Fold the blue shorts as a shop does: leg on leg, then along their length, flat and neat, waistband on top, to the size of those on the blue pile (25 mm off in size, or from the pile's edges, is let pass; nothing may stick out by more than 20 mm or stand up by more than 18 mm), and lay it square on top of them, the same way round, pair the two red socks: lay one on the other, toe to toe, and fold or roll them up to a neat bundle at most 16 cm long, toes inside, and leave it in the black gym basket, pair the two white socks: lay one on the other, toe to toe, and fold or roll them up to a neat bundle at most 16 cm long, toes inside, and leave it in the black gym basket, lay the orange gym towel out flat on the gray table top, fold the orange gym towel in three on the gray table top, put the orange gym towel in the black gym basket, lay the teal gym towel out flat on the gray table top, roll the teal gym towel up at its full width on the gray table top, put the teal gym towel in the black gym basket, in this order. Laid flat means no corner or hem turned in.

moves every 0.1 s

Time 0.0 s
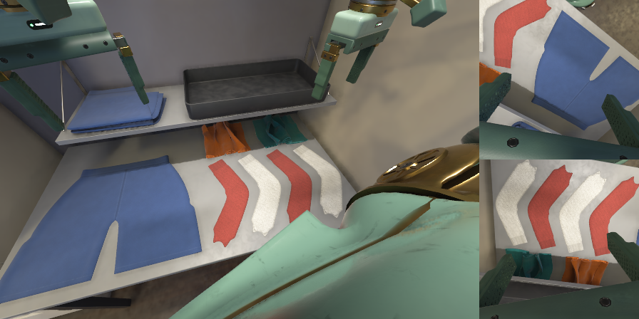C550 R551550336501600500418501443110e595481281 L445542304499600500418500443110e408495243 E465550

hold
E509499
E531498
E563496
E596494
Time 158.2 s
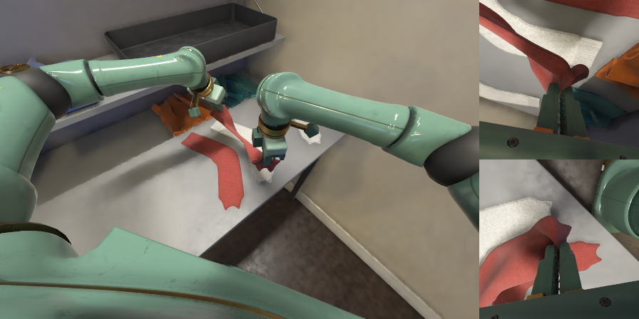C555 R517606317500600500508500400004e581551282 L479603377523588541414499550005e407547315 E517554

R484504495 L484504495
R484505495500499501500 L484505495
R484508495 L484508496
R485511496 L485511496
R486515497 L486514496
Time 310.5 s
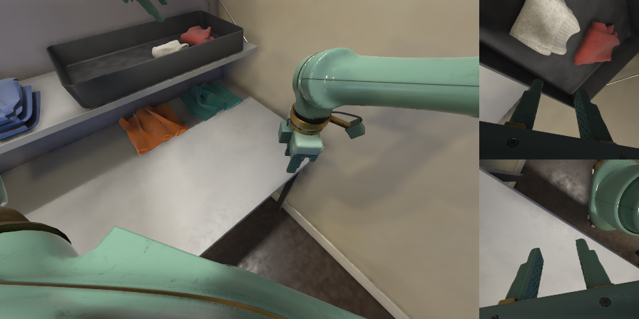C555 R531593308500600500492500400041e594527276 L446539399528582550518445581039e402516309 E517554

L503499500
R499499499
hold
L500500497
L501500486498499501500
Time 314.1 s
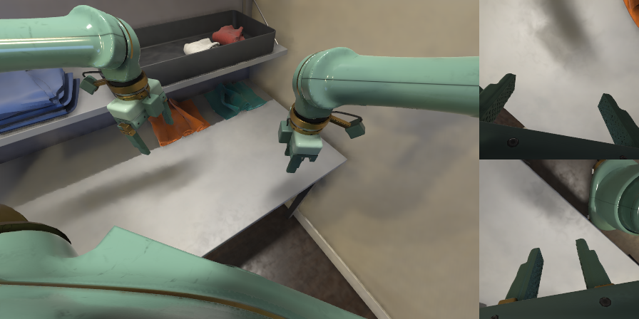C555 R530593307500600500492500400041e595527276 L445585324500600500531500595101e380525293 E517554

B505497566
L500500499 B506496571
B507496574
B507496577
B506496580
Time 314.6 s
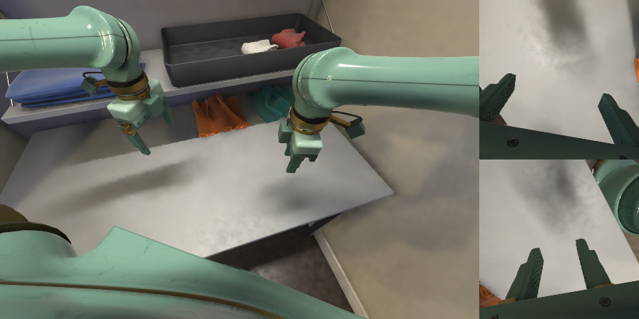C555 R530593307500600500492500400041e594527276 L445585324500600500531500595101e380525293 E517554

B506496581
B507495579
B507495576
B507496574
B506497571
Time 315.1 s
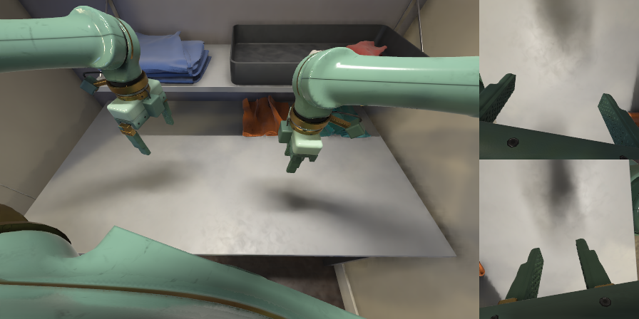C555 R530593307500600500492500400041e594527276 L445585324500600500531500595101e380525293 E517554

B505497565
B505497560
B505497553
B504497545
B503498537
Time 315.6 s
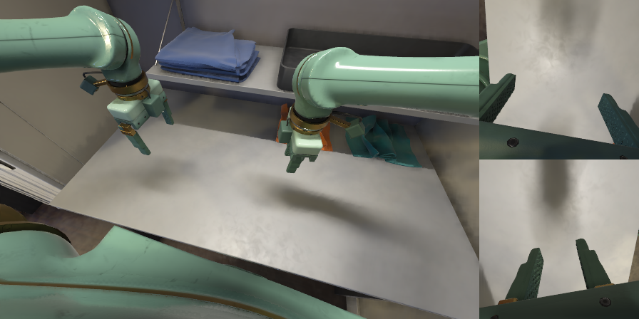C555 R530593307500600500492500400041e594527276 L446585324500600500531500595101e380525293 E517554

B502499528
B501499520
B501499510
hold
hold
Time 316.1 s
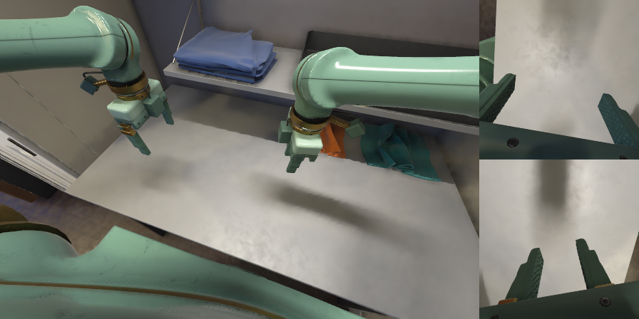C555 R530593307500600500492500400041e594527276 L446585324500600500531500595101e380525293 E517554

hold
hold
E490498
E467495
E443491
